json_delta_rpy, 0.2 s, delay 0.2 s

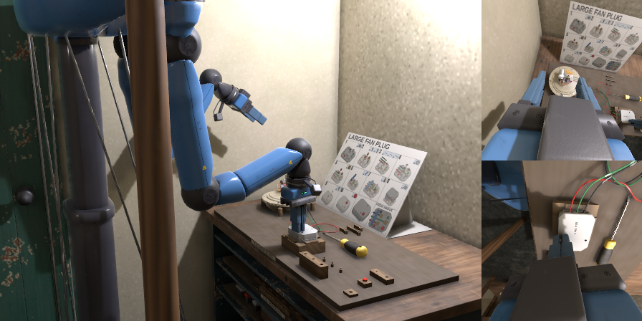R 437 -162 94, 0 0 -100, 97 23 0, 6. L 513 250 348, 77 0 -64, 0 -100 0, 62. Base. Camera -318 -1448 638, 40 89 -23, 91 -41 -2

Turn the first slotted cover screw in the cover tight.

{"right": {"rotation": {"roll": -0.1, "pitch": -0.2, "yaw": -24.4}, "grip": 0.01}}
